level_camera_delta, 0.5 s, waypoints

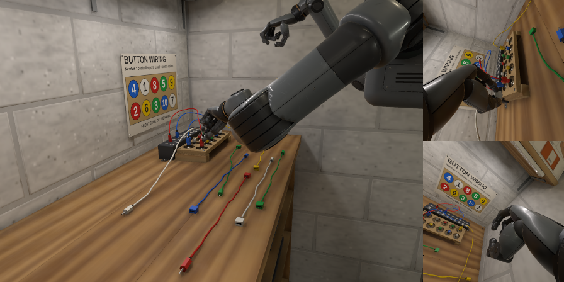R 241 -42 1250, -23 96 14, -83 -27 49, 8, tips 17 29 108, 25 64 109, 6 44 75, -13 40 67. L -29 257 1010, -62 77 16, 11 28 -95, 5, tips 18 -31 124, 25 -60 125, 6 -45 63, -14 -43 56. Base. Camera 1226, -1 27 96, 100 2 0

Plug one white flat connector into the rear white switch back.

R500500500500500500501t500499500i500500500m500500500r500500500 L531511583492523526495t501488496i499512496m500500500r500500500 B500500500
